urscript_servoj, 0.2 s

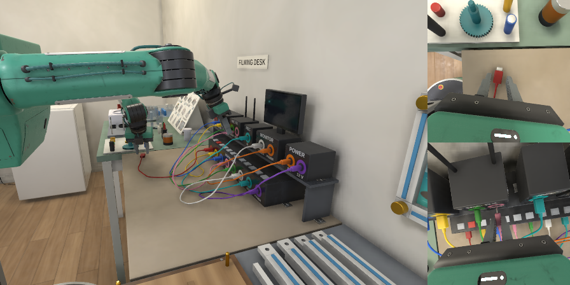R joints 94 2 -99 65 -106 72 -113, 753 73 155, 42 0 -91, 0 -100 0, 12. L joints 90 52 -115 128 -116 94 -22, 438 306 32, 9 42 -91, 98 -21 0, 34. Torso joints 622. Camera 360 -805 400, 34 89 -29, 94 -35 1
servoj([1.6403, 0.0350, -1.7328, 1.1313, -1.8452, 1.2618, -1.9695]) # right
rq_move(228) # right
servoj([1.5668, 0.9088, -2.0127, 2.2374, -2.0314, 1.6349, -0.3783]) # left
rq_move(177) # left
set_torso([0.622])

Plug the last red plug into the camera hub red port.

servoj([1.6375, 0.0271, -1.7317, 1.1079, -1.8424, 1.2572, -1.9854]) # right
rq_move(255) # right
servoj([1.5575, 0.9076, -2.0187, 2.2361, -2.0463, 1.6271, -0.3826]) # left
